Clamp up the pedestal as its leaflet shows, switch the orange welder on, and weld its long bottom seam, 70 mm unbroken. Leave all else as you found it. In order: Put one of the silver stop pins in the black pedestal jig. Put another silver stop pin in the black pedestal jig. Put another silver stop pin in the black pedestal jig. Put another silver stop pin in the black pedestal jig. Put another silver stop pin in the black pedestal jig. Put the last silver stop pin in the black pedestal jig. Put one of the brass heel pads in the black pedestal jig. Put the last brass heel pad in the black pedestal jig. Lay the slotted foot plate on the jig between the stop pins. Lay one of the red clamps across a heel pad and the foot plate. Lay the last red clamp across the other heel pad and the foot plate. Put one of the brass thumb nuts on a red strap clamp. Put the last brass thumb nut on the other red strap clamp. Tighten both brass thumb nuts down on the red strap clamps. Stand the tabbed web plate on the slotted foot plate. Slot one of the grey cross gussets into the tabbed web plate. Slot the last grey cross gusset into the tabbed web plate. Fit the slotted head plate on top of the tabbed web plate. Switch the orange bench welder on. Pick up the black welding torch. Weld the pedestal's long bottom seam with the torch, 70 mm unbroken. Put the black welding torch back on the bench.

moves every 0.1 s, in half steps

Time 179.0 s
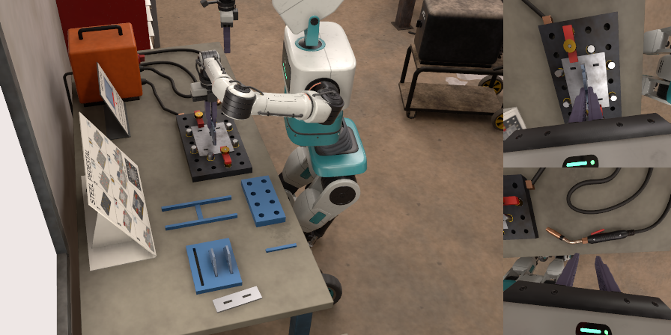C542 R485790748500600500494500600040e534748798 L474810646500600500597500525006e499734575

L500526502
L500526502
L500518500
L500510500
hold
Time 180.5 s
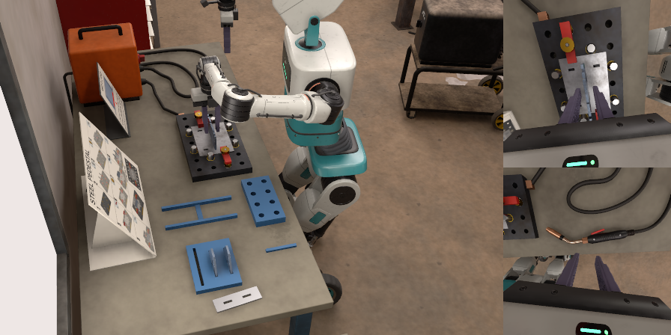C542 R485790748500600500494500600040e534748798 L474814646500600500597500525030e498737576

L500436488
L503440461e527472464
L504462431e538482442
L506482410e545500429
L506496402e550512424
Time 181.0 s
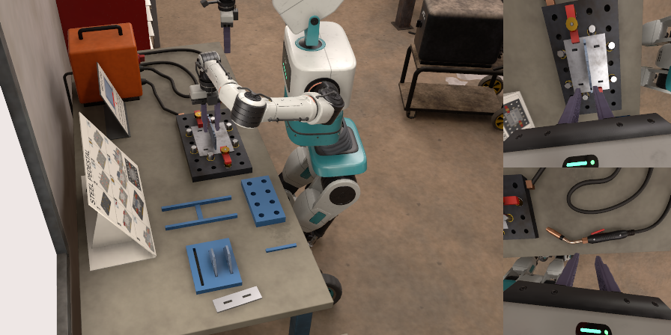C542 R485790748500600500494500600040e534748798 L475803630500600500597500525030e506732564

L506500398e554516426
L508500398e557518431
L508500400e560518437
L506500400e563518443
L508500400e563520449
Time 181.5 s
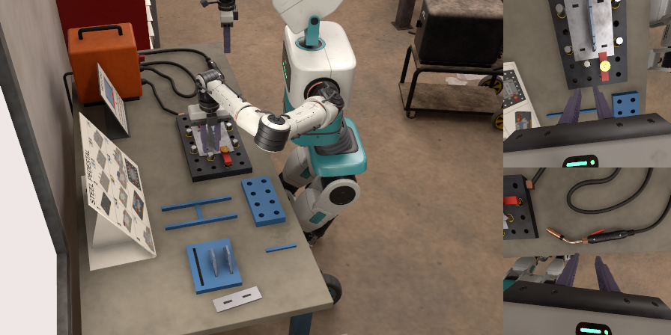C542 R485790748500600500494500600040e535747798 L476803602500600500597500525030e522737545

L508500400e562522455
L506500398e561522461
L506500398e558520468
L506500400
L506500400
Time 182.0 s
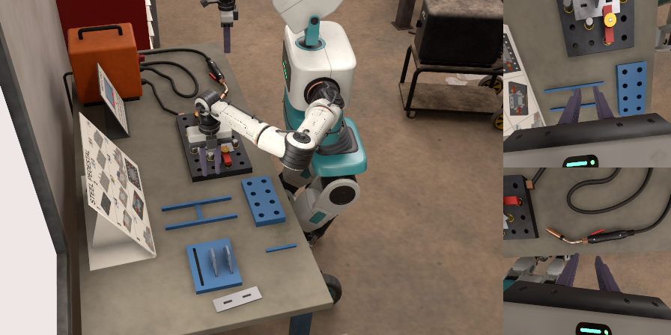C542 R485790748500600500494500600040e535747798 L477803574500600500597500525030e539743534

L506500400
L506500398
L508500400
L508500400
L506500400
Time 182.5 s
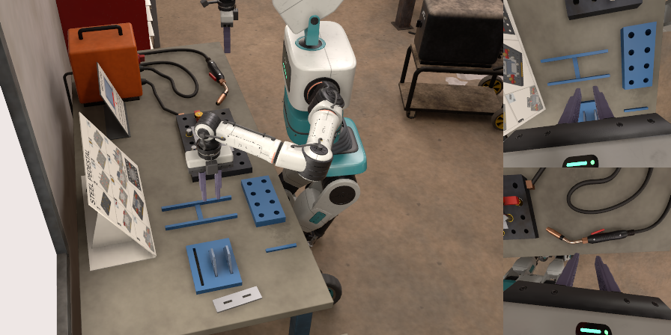C542 R485790748500600500494500600040e535747798 L479803546500600500597500525030e550749529

L506500400
L506500398
L506502400e506500499
L506502402e500496500
L506504410e496496501
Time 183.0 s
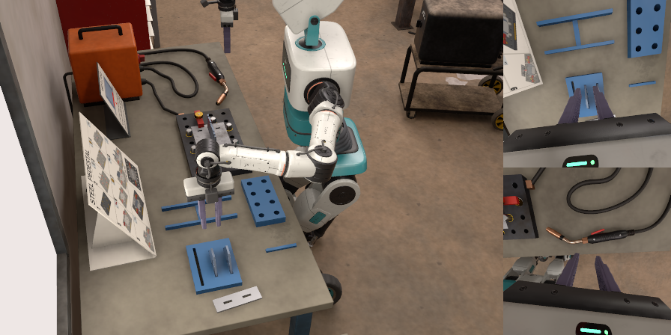C542 R485790748500600500494500600040e535747798 L480803518500600501597500525030e553750529

L505520433
L502532455
L499524478
L499508492
hold
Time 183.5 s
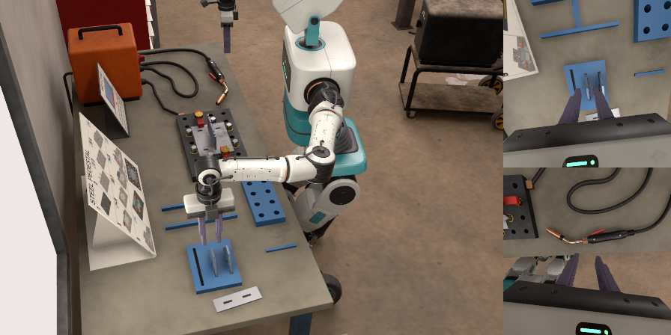C542 R485790748500600500494500600040e535747798 L481808510500600500597500525030e553751529

hold
hold
hold
L498498502
hold
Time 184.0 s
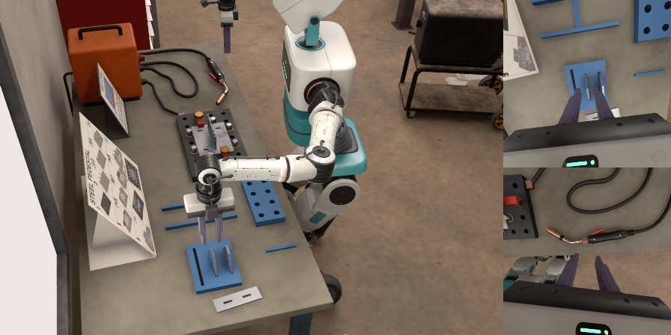C542 R485790748500600500494500600040e534747798 L481808510500600500597500525030e553751529

L498500502
hold
hold
hold
L500514500
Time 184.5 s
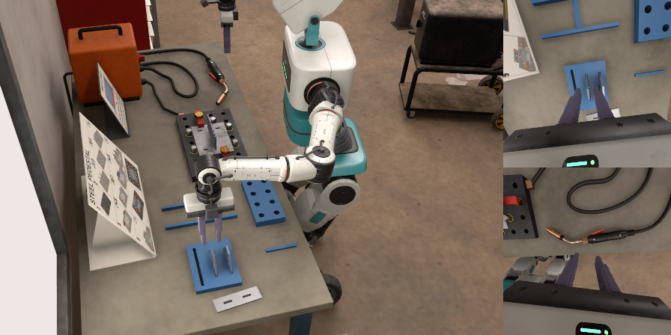C542 R485790748500600500494500600040e534747798 L480808510500600500597500525030e553751529

L500526498
L502534498
L502536500
L500534500
L500534500
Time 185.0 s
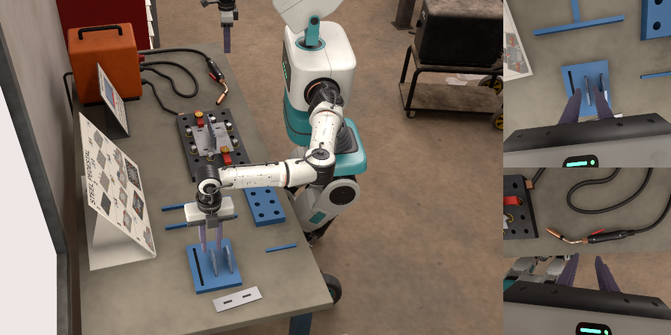C542 R485790748500600500494500600040e534747798 L480817510500600500597500525030e553753529

L500536500
L500534500
L500520500
hold
hold
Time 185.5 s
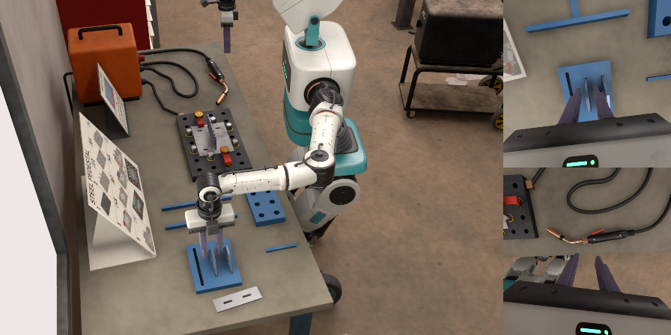C542 R485790748500600500494500600040e534747798 L481823510500600500597500525030e553754528

L500498500500500500470
hold
hold
hold
hold
